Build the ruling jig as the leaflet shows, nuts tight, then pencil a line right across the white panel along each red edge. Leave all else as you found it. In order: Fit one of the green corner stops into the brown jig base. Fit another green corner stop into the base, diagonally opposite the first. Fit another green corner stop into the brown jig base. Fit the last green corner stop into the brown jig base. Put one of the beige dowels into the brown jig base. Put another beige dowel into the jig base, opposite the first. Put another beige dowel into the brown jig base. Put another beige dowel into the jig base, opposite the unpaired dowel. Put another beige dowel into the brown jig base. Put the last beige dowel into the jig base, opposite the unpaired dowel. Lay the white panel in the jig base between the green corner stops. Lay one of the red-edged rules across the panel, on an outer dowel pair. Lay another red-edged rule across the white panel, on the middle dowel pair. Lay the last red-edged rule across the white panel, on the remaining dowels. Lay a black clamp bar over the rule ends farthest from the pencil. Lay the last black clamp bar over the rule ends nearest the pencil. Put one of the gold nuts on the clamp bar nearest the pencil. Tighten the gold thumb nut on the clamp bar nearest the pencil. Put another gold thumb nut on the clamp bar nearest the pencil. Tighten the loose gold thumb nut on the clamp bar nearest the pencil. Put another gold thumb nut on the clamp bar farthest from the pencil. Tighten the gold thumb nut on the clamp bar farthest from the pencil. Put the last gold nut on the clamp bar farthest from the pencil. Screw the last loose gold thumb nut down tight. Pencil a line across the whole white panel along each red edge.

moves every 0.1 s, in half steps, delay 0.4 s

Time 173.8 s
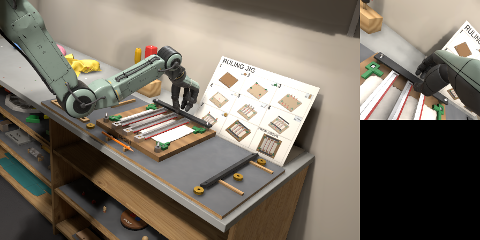C525 R518641589502600503565496576025t519535648i531579650m508579650r486552568e433613515

R549494409497502503500r500498505
R536500429
R520502460498500501500r500499502
hold
R500500500498500500500
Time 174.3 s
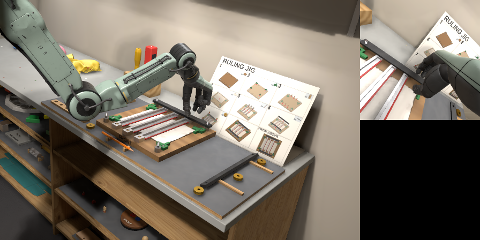C525 R528635570501600502565498576036t519529648i531583650m508583650r487550576e440611509

hold
hold
Rt500496502i499506502m500496498
Rt500483503i497520503m499480484
Rt500472502i493532501m499472464
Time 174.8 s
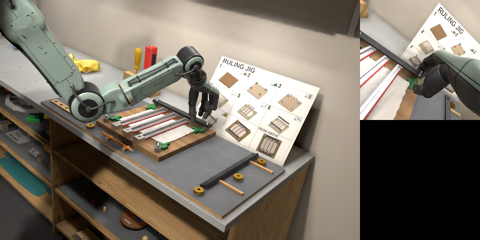C525 R533635560500600500565500576036t519529648i531583650m508583650r487548580e443610505

Rt500467498i494533497m500475453
Rt500474496i493521495m501491463
Ri495509497m501500478
Rm500500490
Rm500499495
hold
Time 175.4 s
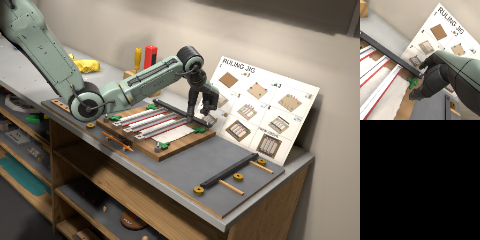C525 R533635560500600500565500576065t519501651i525616652m507554613r487548580e443610505

hold
R508490483500514500500t500507501i499498500
R518484467500528500500t500510501i499495501
R527488449500542498500t500512501i500492501
R532498436500552498500t500511500i500491501
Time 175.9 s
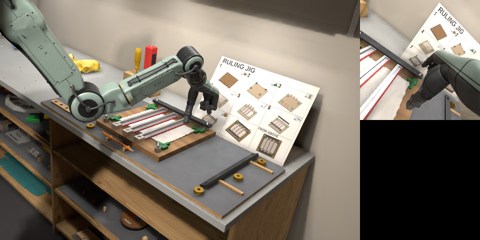C525 R533635560500600500565500576083t519487647i520625649m508553590r487548580e443610505

R533504432500558498500t500511500i500490500
R535508433500558498500t500511500i500490500
R535512433499558498500t500510496i500490500
R536514431498558500500t501510489i500490495
R536518431499558498500t502511483i500489490
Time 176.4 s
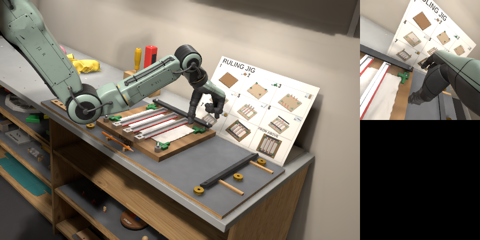C525 R538633550500600501585499553065t519500649i519616650m508553590r487548580e441612503

R536520431499558498500t501506488i501490485
R536524431499558498500t501506491i502491486
R535526433497558497500t501507496i502491491
R535530433496558499500t501508497i502491496
R535530434498556500500t500502499i500498499
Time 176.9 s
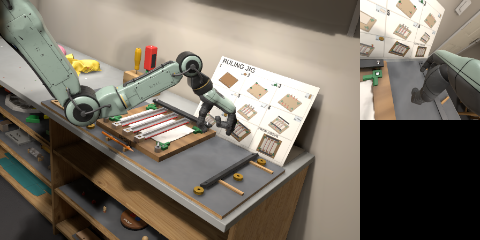C525 R547636533501600501600499506041t520516641i519599647m508553590r487548580e441612501

R531528442499550498500i500497499
R524522454497538497500i500498500
R514512477496522499500t500502500
Rt500501500i500499500
R500500500t501506498i501495498m500500498r500500498
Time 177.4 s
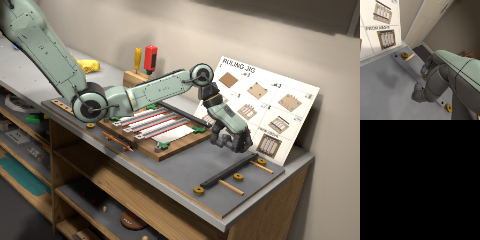C525 R556643514502600500588498453021t522528629i523584631m508553590r487548580e447608501

Rt500502500i500500499m500500499r500500501
Rt500502499i500498499r500500499
Rt500500501i499502501m500500501r500500501
R500508500
R502526500i500502501
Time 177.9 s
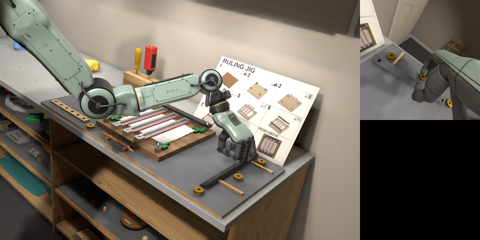C525 R561647506503600498575497434019t522529629i523581630m508552589r487548579e452605502

R502536500
R500536500
R500528502
R497518503
R495508505
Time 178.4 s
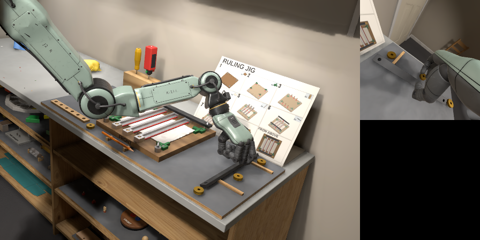C525 R561650506503600498575496434017t522531629i523582630m508552589r487548580e451605502

R490502508
R489500510
R489502510
R490502508
R493502504
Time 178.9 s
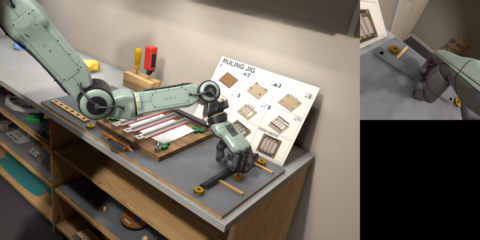C525 R560656506502600497575497434017t522531629i523582630m508552589r487548580e450606502

R498502500
R505502495
R508504494
R505506497
R500508498
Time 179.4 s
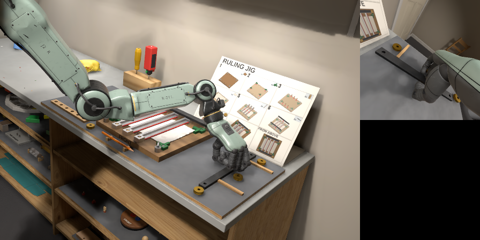C525 R558657508503600498575496434018t522531629i523582631m508552589r487548580e448607502

R500504500
hold
hold
hold
R499500498500498500500t500504500i500496500
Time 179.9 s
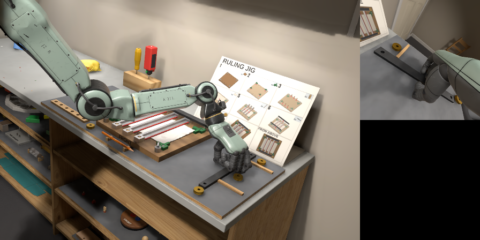C525 R559658508503600498575496434018t522531629i523582631m508552589r487548580e449607502

R499502496t500505500i500495500
R501502496i500495500
Ri501495500
Ri501495500
Rt500497500i500498500
Rt500501498i500497498m500500499r500500499
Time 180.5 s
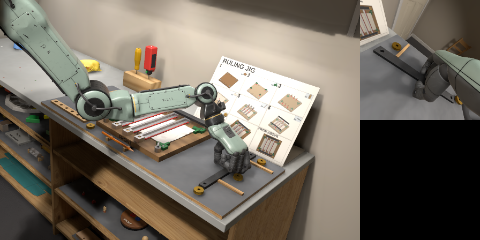C525 R559658507503600498575496434012t522535629i523579631m508552589r487548580e449607502

Rt501507496i501493496m500500496r500500496
Rt501511495i502490495
Rt501509497m500500496r500500496
Rt501511497i502489496m500500496r500500497
Rm500500496r500500497
Rt501511496m500500496r500501497
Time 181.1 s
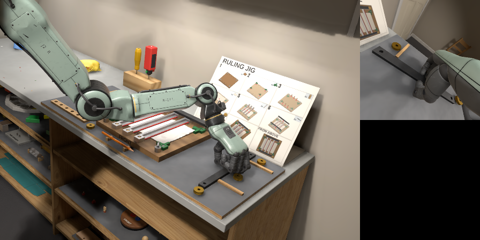C525 R559659507502600498575497434010t522535628i524575630m508552589r487548579e449607502

Ri502489495m500500496r500501497
hold
Rm500500497r500501497
R500496500
R500490500m500501498r500501498
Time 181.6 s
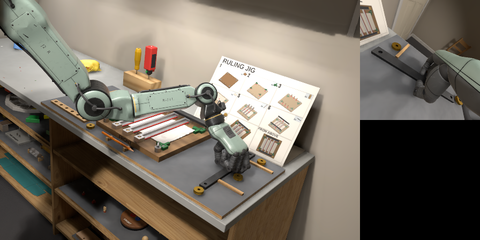C525 R559658507503600498575496434008t522536628i524574631m508553581r487549573e449607502

R500480500
R496472501500496500500m500501499r500502499
R473466510500484500500
R448464520500472500500
R430464526500464500500
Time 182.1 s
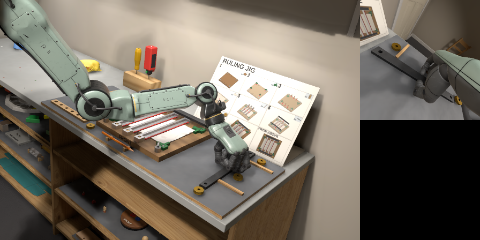C525 R559658507503600498575496434008t522536628i524574631m508553577r486550569e449607502

R423468528500460500500
R416470531501456502500
R411470534501454502500
R408474537500452502500
R406476537500450502500
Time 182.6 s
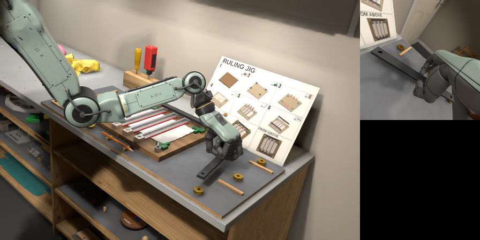C525 R549649511504600498586496449009t522536628i524574631m508554576r486552568e439614500

R407478535501450502500
R409482535501450502500
R408484537501450502500
R406486537501450502500
R406494537501450502500
